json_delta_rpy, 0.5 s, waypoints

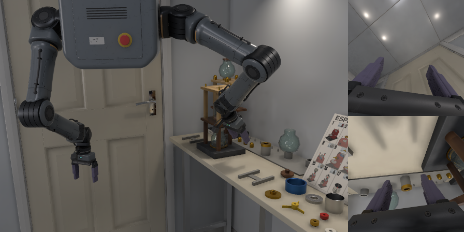R 239 -504 920, 37 -42 -83, 80 60 6, 64. L 199 215 746, 0 0 -100, 34 94 0, 94. Base. Camera -1199 -258 1357, 97 4 -22, 3 -100 -2

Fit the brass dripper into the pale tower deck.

{"right": {"position": {"x": 78.7, "y": -126.1, "z": -11.5}, "rotation": {"roll": 1.2, "pitch": 4.8, "yaw": 3.2}}, "left": {"position": {"x": 0.4, "y": 0.1, "z": 0.1}}, "base": {"forward": 0.0, "left": -0.1, "turn_left": 0.0}}
